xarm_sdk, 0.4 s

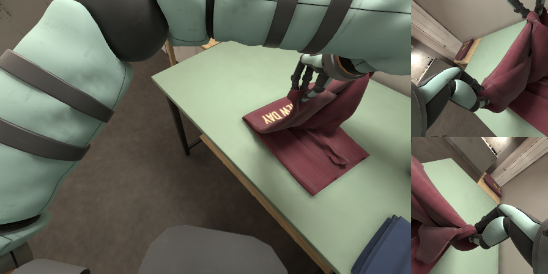R 600 -311 221, 0 0 -100, 80 60 0, 2, tips 13 22 104, 18 36 103, 4 37 105. L 473 -141 222, 0 0 -100, -95 -32 0, 0, tips 13 -23 104, 17 -36 103, 4 -36 104. Base. Camera 180 10 477, 52 11 -85, 15 -99 -4
right.set_servo_cartesian([600.0, -310.8, 221.2, -179.9, 0.0, 127.1])
right.set_gripper_position(20)
right.move_thumb(13.2, 22.4, 104.0)
right.move_index(17.6, 36.4, 103.4)
right.move_middle(3.8, 37.4, 104.8)
left.set_servo_cartesian([472.7, -141.1, 221.8, -179.8, -0.1, -71.6])
left.set_gripper_position(2)
left.move_thumb(13.4, -23.5, 103.9)
left.move_index(17.5, -36.4, 103.4)
left.move_middle(3.8, -36.1, 104.2)
base.move(0.0, 0.0, 0.0)

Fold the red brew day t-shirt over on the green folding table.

right.set_servo_cartesian([597.7, -313.0, 222.4, -180.0, 0.0, 127.0])
right.set_gripper_position(4)
right.move_thumb(15.9, 53.4, 90.8)
right.move_index(14.2, 18.8, 92.7)
right.move_middle(4.5, 28.0, 98.8)
left.set_servo_cartesian([470.1, -143.2, 222.8, -179.7, 0.0, -71.6])
left.set_gripper_position(0)
left.move_thumb(16.3, -53.6, 90.6)
left.move_index(14.3, -18.3, 91.8)
left.move_middle(5.0, -27.9, 98.6)
base.move(0.4, 0.3, 0.0)
